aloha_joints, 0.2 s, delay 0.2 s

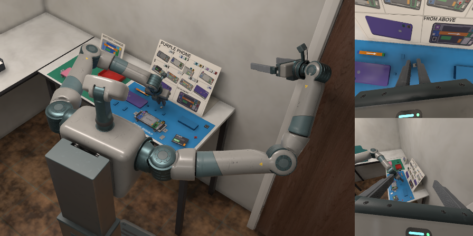R joints 100 66 -47 77 -54 91 -22, 591 -430 593, 44 78 -44, 83 -54 -13, 128. L joints 91 25 -110 100 -120 68 91, 697 102 38, 43 3 -90, 9 -100 0, 19. Torso joints 731. Base. Camera -727 -650 1537, 64 29 -71, 46 -89 5
[1.586, 0.440, -1.922, 1.753, -2.100, 1.187, 1.581, 0.15, 1.747, 1.158, -0.812, 1.341, -0.951, 1.590, -0.377, 1.00, 0.731, 0.000, 0.000, 0.000]

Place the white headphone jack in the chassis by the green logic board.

[1.565, 0.431, -1.926, 1.736, -2.118, 1.180, 1.586, 0.15, 1.746, 1.158, -0.812, 1.341, -0.950, 1.590, -0.378, 1.00, 0.731, 0.000, 0.000, 0.000]
